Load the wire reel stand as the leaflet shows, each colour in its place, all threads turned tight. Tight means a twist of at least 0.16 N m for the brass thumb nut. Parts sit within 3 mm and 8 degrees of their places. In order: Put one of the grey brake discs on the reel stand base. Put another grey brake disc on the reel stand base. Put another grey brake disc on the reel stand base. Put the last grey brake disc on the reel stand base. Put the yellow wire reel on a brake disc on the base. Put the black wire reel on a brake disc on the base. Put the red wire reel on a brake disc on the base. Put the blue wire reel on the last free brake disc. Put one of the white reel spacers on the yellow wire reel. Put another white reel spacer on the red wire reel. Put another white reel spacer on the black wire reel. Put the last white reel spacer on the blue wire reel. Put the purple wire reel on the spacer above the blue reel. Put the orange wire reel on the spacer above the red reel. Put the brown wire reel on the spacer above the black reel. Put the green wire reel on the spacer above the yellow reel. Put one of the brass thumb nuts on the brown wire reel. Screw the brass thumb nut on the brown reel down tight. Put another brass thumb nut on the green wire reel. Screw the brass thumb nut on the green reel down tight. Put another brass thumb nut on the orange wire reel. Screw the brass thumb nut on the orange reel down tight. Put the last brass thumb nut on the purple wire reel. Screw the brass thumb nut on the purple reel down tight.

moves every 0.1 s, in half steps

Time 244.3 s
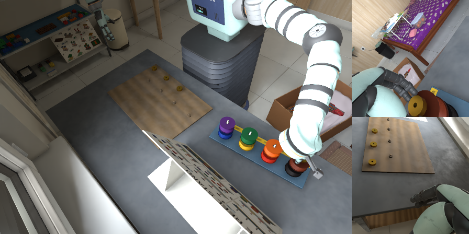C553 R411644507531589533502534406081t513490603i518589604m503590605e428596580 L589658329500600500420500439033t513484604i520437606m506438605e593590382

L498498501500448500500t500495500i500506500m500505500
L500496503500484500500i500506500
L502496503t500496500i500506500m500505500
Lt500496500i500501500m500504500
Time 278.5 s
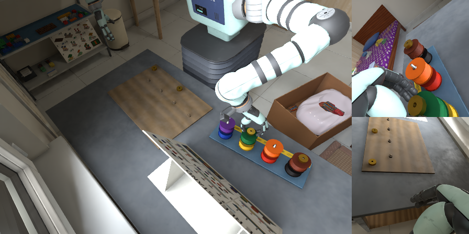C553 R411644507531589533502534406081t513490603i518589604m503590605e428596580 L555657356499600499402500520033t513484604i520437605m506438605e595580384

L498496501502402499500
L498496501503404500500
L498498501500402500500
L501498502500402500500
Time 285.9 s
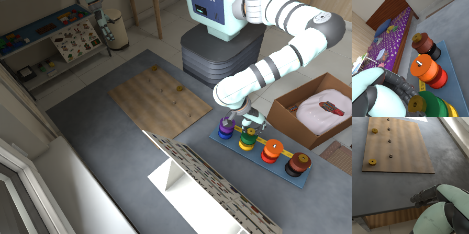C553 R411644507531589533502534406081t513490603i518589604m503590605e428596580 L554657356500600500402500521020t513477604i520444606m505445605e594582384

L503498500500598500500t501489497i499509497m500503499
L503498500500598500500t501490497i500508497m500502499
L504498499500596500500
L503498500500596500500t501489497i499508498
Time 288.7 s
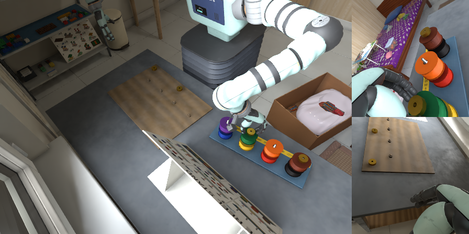C553 R411644507531589533502534406081t513490603i518589604m503590605e428596580 L554658356500600500401499486034t512484604i520437605m505438605e592585382

L498496501500404500500
L500496500500404500500
L502498499500402500500
L503498500500402500500
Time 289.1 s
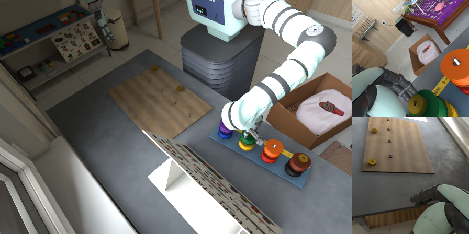C553 R411644507531589533502534406081t513490603i518589604m503590605e428596580 L554657355500600500438500421034t512484604i520437605m505438605e590590381

L503498500500406500500t500497500i500501500
L503498500498436501500t500494500i500504500m501504500
L501498502500476503500
L501496502t500495500i500504500m500504500
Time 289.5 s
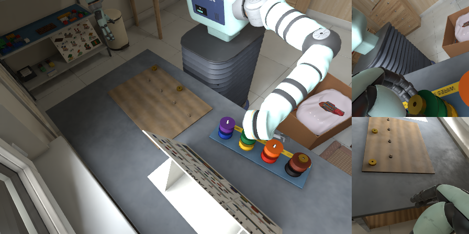C553 R411644507531589533502534406081t513490603i518589604m503590605e428596580 L554658355500600500482500402026t512479605i520440605m506440605e595593382

Lt500496500i500504500m500504500
Li500504500m500504501
Lt500499500i500501500m500499501
L501498502500502500500t501495498i500503499m500501499
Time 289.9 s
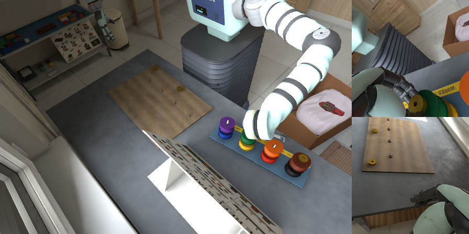C553 R411644507531589533502534406081t513490603i518589604m503590605e428596580 L554657355500600500481500402023t513478605i520442606m506443606e595593382

L501498502500534500500t501489497i499505499m500503498
L502498503499574498500t501489497
L501498504499594498500t501489497i499506499m500504499
L502496503500598500500t501492498m500503499
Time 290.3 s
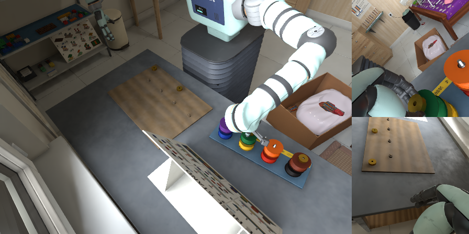C553 R411644507531589533502534406081t513490603i518589604m503590605e428596580 L554658355500600500432500427020t513476604i520442606m506444605e591590381

L504496502500598500500t501490497
L504498502499598498500t501489497i500507498m500504499
L504498502500598500500t501487497i500507498
L504496502500598500500
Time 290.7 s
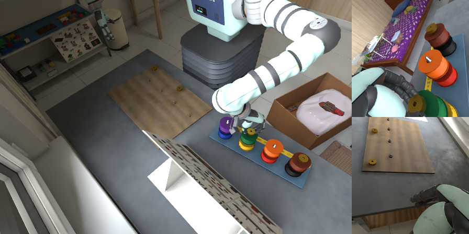C553 R411644507531589533502534406081t513490603i518589604m503590605e428596580 L554658356500600500400500495020t512476604i520443605m506444605e592586382

L504496499500598500500
L504498499500598500500t502487496
L504498499500596500500
L504498499500596500500
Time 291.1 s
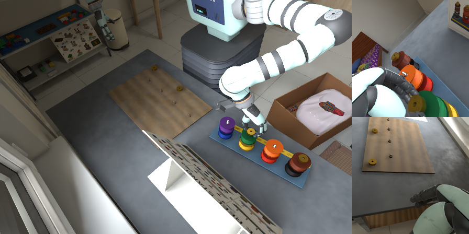C553 R411644507531589533502534406081t513490603i518589604m503590605e428596580 L555658356501600500424500565020t511476604i520443605m506444605e601582386

L504498499500598500500
L503498498501598502500
L503496498500596503500
L503496498500596503500
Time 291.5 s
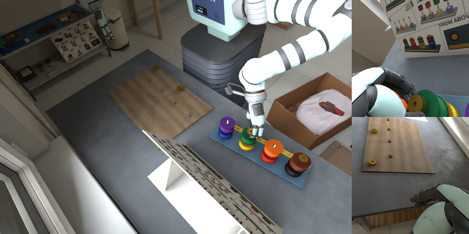C553 R411644507531589533502534406081t513490603i518589604m503590605e428597580 L555658356501600500490500600020t512476604i520443605m506444605e616580395

L502498496501598502500t504487496
L502498496501598502500
L502498499501592502500
L502498499501586502500
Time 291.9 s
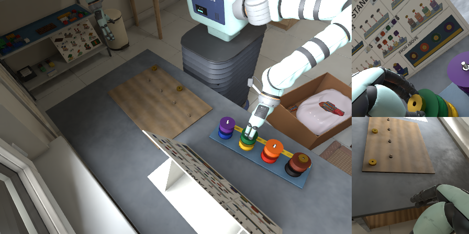C553 R411644507531589533502534406081t513490603i518589604m503590605e428597579 L555658355502600500560499580020t513476604i520442605m506444605e625578404

L500496497500566503500t501493498i499504499m500502499
L500496497500532503500t500499500i500501500m500501500
L500496500501494502500t499501500i500499500m500499500
L501498502502454499500t500501500i500498500m500498500
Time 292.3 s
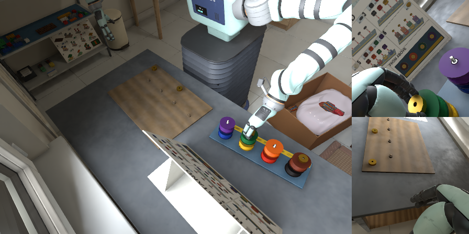C553 R411644507531589533502534406081t513490603i518589604m503590605e428597579 L555658355501600501570499572023t512478604i520442605m506444605e626577405

L501498502500430500500t500501500i500498500m500497500
L501496502498414501500t500502500i500497500m500497500
L501496502498404501500t500504500i500497500m500496500
L500496500497400500500t501504500i500498500
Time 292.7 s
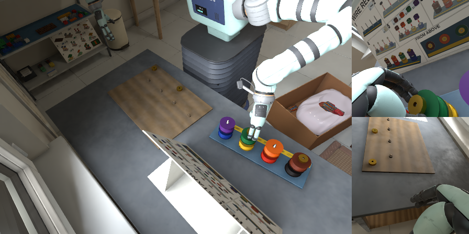C553 R411644507531589533502534406081t513490603i518589604m503590605e428597580 L555658355500600501511499599029t512481604i520439605m506440605e622578401

L501496502499400498500
L500496503500400500500t500502500e435516446
L500498503499400498500t500501500m500499500
L500496503499398498500
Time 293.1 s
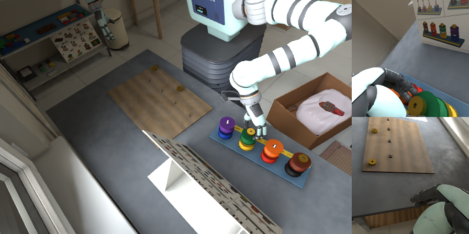C553 R411644507531589533502534406081t513490603i518589604m503590605e428597580 L555658355499600500439499580032t513483604i520438605m506438605e609582390

L500498503500398497500
L500496503500400497500
L500496503500400500500
L500498503500400500500
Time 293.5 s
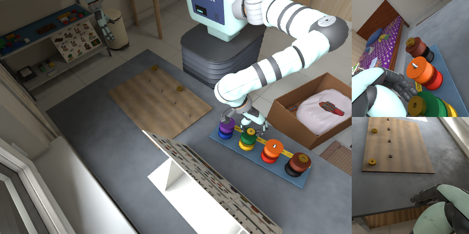C553 R411644507531589533502534406081t513490603i518589604m503590605e428596580 L554658356499600500401499515033t513483604i520438605m506438605e597585384

L500498503502402499500
L498498501502402499500
L500498500500402500500
L501498502500402500500
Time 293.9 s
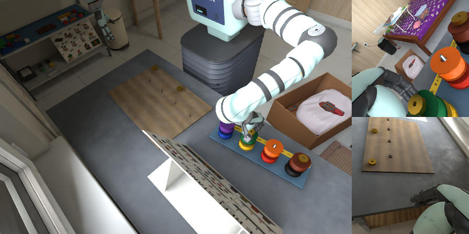C553 R411644507531589533502534406081t513490603i518589604m503590605e428596580 L554658356500600500419500442033t513483604i520438605m506438605e591590381

L501498502500404500500
L502498499500404500500
L502496499500406500500t500499500i500501500m500501500
L503496500500436500500t500495500i500505500m500504500
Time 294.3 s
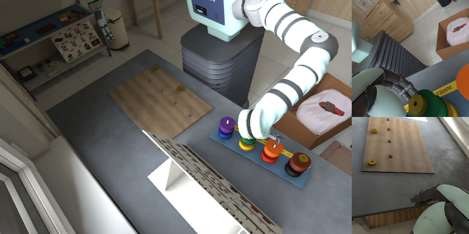C553 R411644507531589533502534406081t513490603i518589604m503590605e428596580 L554658355501600500476500403032t513483604i520439605m506438605e594595382

L503498500498476501500
L501498502t500496500i500505500m500504500
L501496502500500500500t500496500i499500500m500504500
Li500499500m500504500
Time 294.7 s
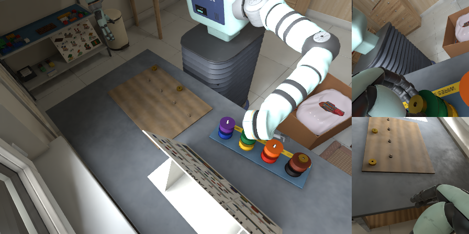C553 R411644507531589533502534406081t513490603i518589604m503590605e428596580 L554657355500600500482500402024t513478604i520441606m506443605e596595382

L501498502t500498500i499503500m499500500
L501498502498504501500t500496499i500506499m500501499
L502498503498534501500
L502498503500574500500t500494499i500506499m500503500
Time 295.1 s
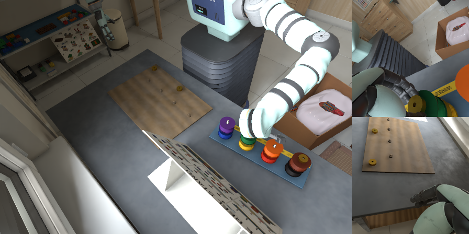C553 R411644507531589533502534406081t513490603i518589604m503590605e428596580 L554658355500600499463499407022t513478604i520443605m505443605e595595382

L500498503502594499500t500493498i499505499m500503499
L500498503500600500500t500491498m500504499
L501496504500600500500t499490498i499505499
L502496503499600498500t499489497i499506498m500505498
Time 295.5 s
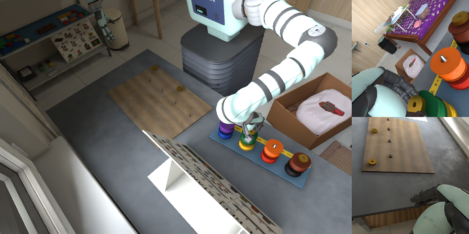C553 R411644507531589533502534406081t513490603i518589604m503590605e428596580 L554658355500600500409500458021t514477604i520444605m505444605e591590381

L502498503499600498500t499488496i499507498
L502498503500598500500t500487496m500506498
L504496502500598500500
L504496502500598500500
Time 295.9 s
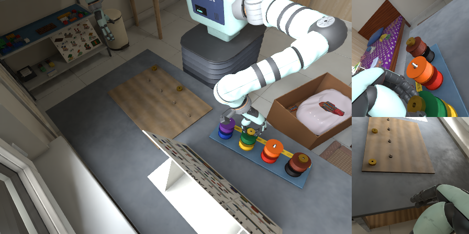C553 R411644507531589533502534406081t513490603i518589604m503590605e428596580 L554658355500600500405500532020t513477604i520444605m506444605e596585383

L504498502500598500500
L506496501500598500500
L506496501500598500500
L504498499500598500500
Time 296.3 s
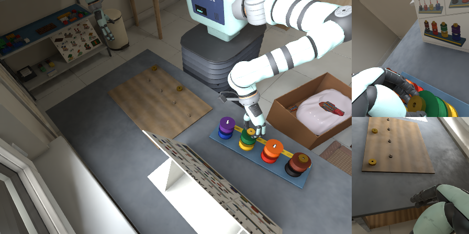C553 R411644507531589533502534406081t513490603i518589604m503590605e428596580 L555658356500600500454500589020t514477604i520444605m506444605e608582390

L504496499500598500500
L504496499501598502500t498487497
L503498498501598502500
L503498498500598503500
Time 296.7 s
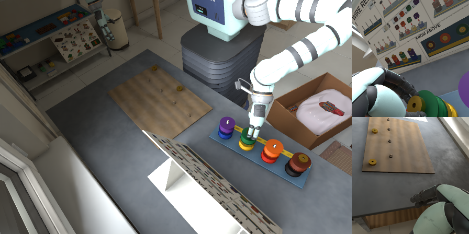C553 R411644507531589533502534406081t513490603i518589604m503590605e428597580 L555658356501600500528499596020t513477604i520445605m506444605e621578400

L504498499501592502500e529494533
L506498498501584502500
L504496495500566503500t500493498i500504499m500503499
L504496495498534504500t500499500i500501500m500501500
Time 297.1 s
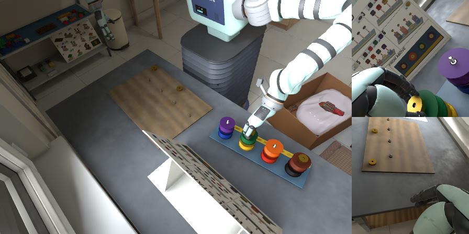C553 R411644507531589533502534406081t513490603i518589604m503590605e428597579 L555658355501600500575500567021t513478605i521444605m506444605e626577405

L503498498500498503500t500501500i500499500m500499500
L504498499503460500500t499501500i500498500m500498500
L503498500502434499500t499502500i499498500m500498500
L502496499498420501500t500503500i499498500m500498500
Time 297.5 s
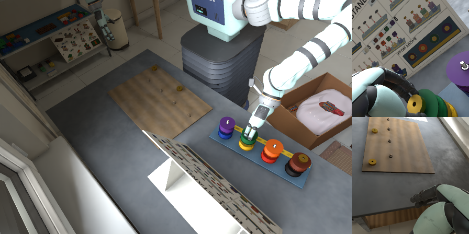C553 R411644507531589533502534406081t513490603i518589604m503590605e428597579 L555658355501600501548499588025t513479605i520441605m506441605e625577404

L502496499498408501500t500505500i499496500m500496500
L501496502498402501500
L500496503499402498500
L500498503500400497500
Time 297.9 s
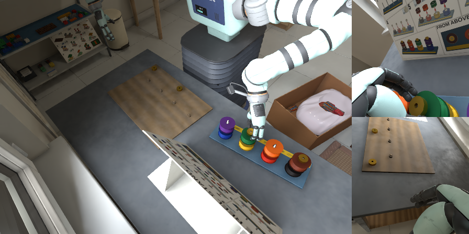C553 R411644507531589533502534406081t513490603i518589604m503590605e428597579 L555658355499600500476500597033t513484605i520438605m506438605e617580396

L498498504500400497500
L499498506502402499500e427518452
L501500504502402499500
L501498504500400497500
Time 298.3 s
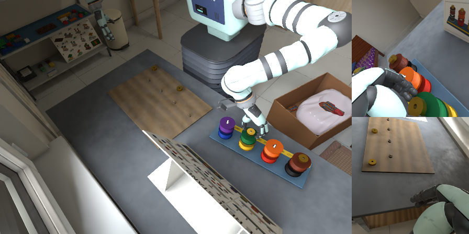C553 R411644507531589533502534406081t513490603i518589604m503590605e428596580 L555658355499600500416499554034t513484605i520437605m506438605e603584387

L498498504502400499500
L497498502502402499500
L500500503502402499500
L500498503500402500500
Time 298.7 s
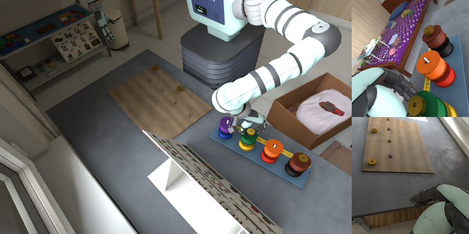C553 R411644507531589533502534406081t513490603i518589604m503590605e428596580 L554658356500600500402500480034t513484605i520437605m506438605e593588382

L498496501501402502500
L501498502501404502500
L503498500500404500500
L502498499500402500500
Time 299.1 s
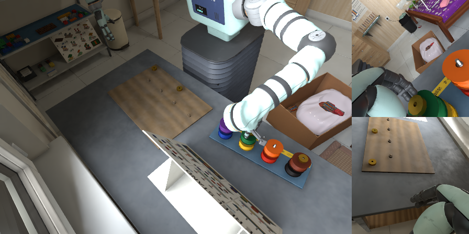C553 R411644507531589533502534406081t513490603i518589604m503590605e428596580 L554658355500600500443500418034t513484605i520437605m506438605e592594381

L500498500500402500500t500498500i500501500
L503498500500430500500t500493500i500505500m500504500
L503498500500470503500
L501498502498492501500i500505500m500504500
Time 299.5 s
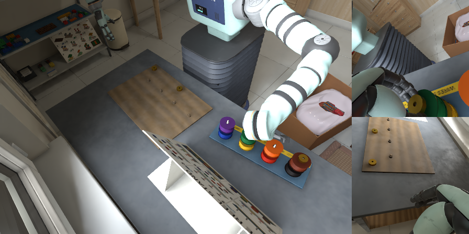C553 R411644507531589533502534406081t513490603i518589604m503590605e428596580 L554658355500600500482500402025t513479605i520441605m506441605e596597382

Lt500496500i500505500m500505500
Lt500501500i500501500
Lt500496499i500502499m499500500
Lt501491497i499505498m499501499
L501498502500528500500t501485496i499507498m500504498
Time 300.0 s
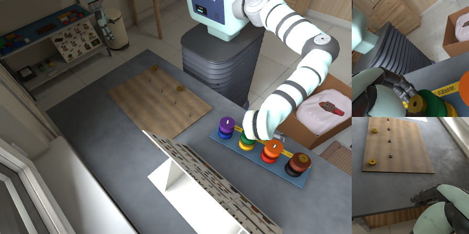C553 R411644507531589533502534406081t513490603i518589604m503590605e428596580 L554658355500600500482500402022t512478604i520443605m505443605e596597382

L502496503500568500500
L501496504500592500500i499508499
L501496504500598500500t501490497i499507498
L502496503500598500500t501492498i499506499m500503499
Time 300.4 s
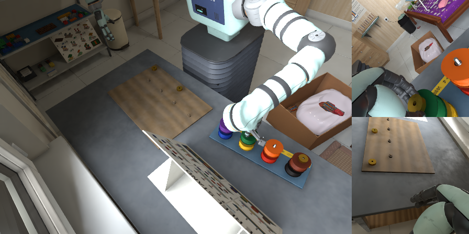C553 R411644507531589533502534406081t513490603i518589604m503590605e428596580 L554658355500600500427500431020t513476604i520443606m506444604e592593381

L504496502500598500500t501490497i499507498
L504496502500598500500t501488497i500508498m499504499
L504496502500598500500
L506496501500598500500t501487496
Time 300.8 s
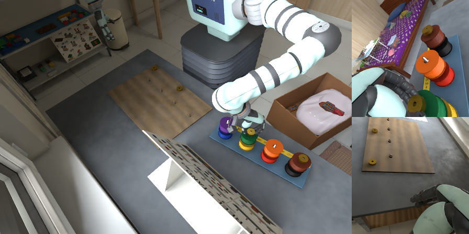C553 R411644507531589533502534406081t513490603i518589604m503590605e428596580 L554658356500600500400500501020t513477604i520443605m505445605e594588382

L506498501500596500500
L504496499500596500500
L504496499498596501500
L504496499498596501500
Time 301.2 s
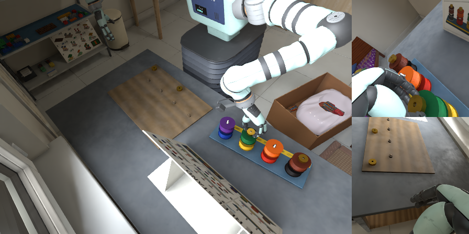C553 R411644507531589533502534406081t513490603i518589604m503590605e428596580 L555658356500600500428500570020t512477604i520444605m505445605e604584387

L503496498500598500500
L503496498501598502500
L503496498501596502500
L502496496501596502500
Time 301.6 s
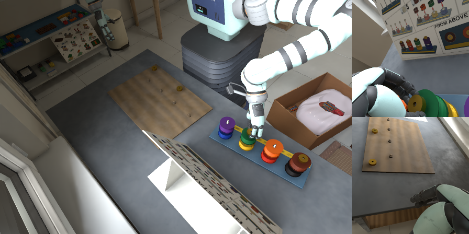C553 R411644507531589533502534406081t513490603i518589604m503590605e428597580 L555658356501600500496500600020t512477604i521444605m505445605e618579397

L502496496501598502500
L502496499500594503500
L502498499502584503500e518496521
L500496497502572503500t501491498i499505499m500503499
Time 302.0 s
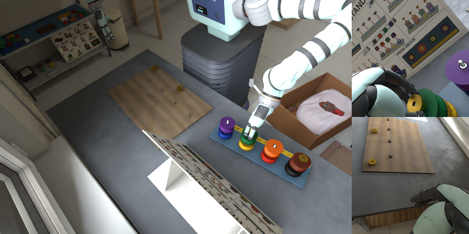C553 R411644507531589533502534406081t513490603i518589604m503590605e428597579 L555658355501600501563499578019t512476604i521443605m505445605e625576404

L500494497500540503500t501498500i500502500m500501500
L502496499498506501500t500501500i500499500m500499500
L501498502500468500500t500501500m500498500
L501498502500438500500t499501500i500498500m500497500
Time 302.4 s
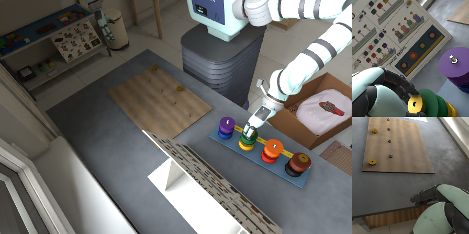C553 R411644507531589533502534406081t513490603i518589604m503590605e428597579 L555658355501600500568499573023t512479604i521442605m505444605e625576405

L500496500498422501500t500502500i500497500m500497500
L502496499498410501500t500505500i500495500m500496500
L503496500498402501500t501504500i500497500
L501496502500400500500m501497500
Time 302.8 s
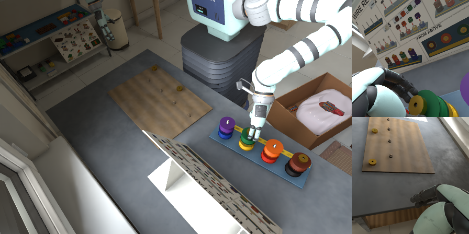C553 R411644507531589533502534406081t513490603i518589604m503590605e428597579 L555658355499600500509500600031t512482604i521438605m505439605e621578399

L500498503499400498500i499500500
L500498503499400498500
L501498504502398499500
L499498506502398499500
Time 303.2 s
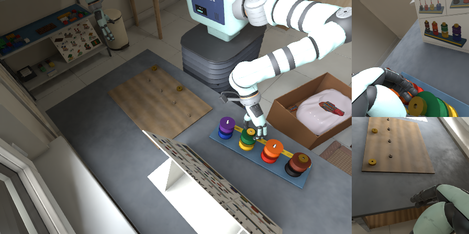C553 R411644507531589533502534406081t513490603i518589604m503590605e428597580 L555658355499600500437499578033t513483604i520438605m506438605e608584389

L498498504500400497500
L500498503500400497500
L500498503502400499500
L500498503500402500500
